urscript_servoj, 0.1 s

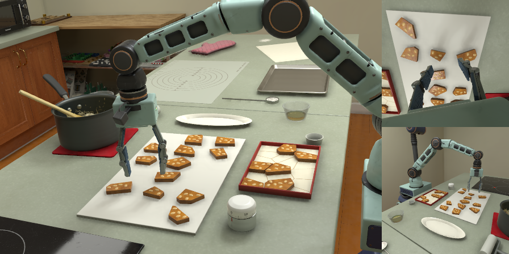R joints -18 40 -10 70 6 71 79, 609 126 74, -1 -1 -100, 94 33 -1, 76. Torso joints 322. Base. Camera 130 945 574, 36 -85 -39, -93 -36 -8
servoj([-0.3209, 0.6914, -0.1769, 1.2279, 0.1126, 1.2438, 1.3765])
rq_move(115)
set_torso([0.322])
set_base([0.000, 0.000, 0.0000])

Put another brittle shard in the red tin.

servoj([-0.2937, 0.8455, -0.1608, 0.9573, 0.1235, 1.3422, 1.3540])
